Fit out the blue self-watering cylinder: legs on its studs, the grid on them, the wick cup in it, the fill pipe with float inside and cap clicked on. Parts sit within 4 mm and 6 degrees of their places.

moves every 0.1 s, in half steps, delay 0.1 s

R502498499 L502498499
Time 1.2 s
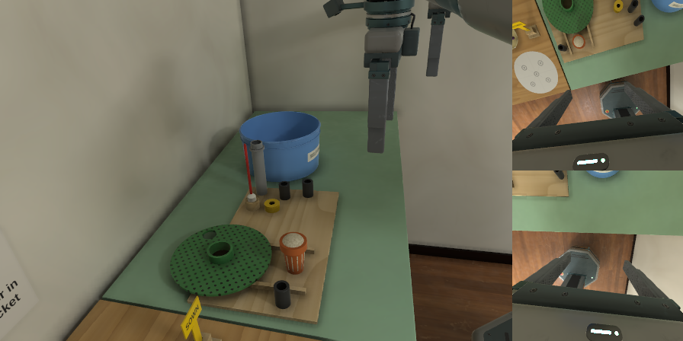C528 R605565492500600500539500592128e664511552 L547565399500600500539500592128e566511317

B502500504
B506500513
B512501527
B518502541
B524503553
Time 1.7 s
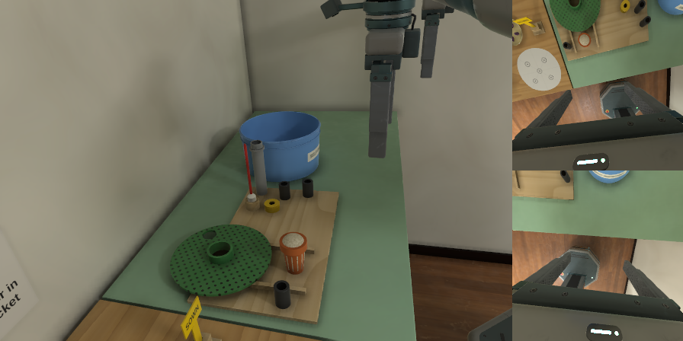C528 R598565488500600500534500594128e656511551 L544564393500600500534500594128e567512314

B528503563
B531504570
B533504575
B534504578
B534504579
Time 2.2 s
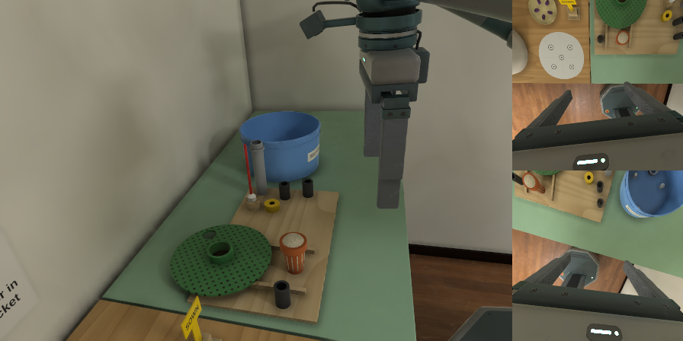C528 R564565465500600500510500599128e608511541 L535565359500600500510500599128e576512289

B533504576
B531504570
B527503561
B523503551
B517502539
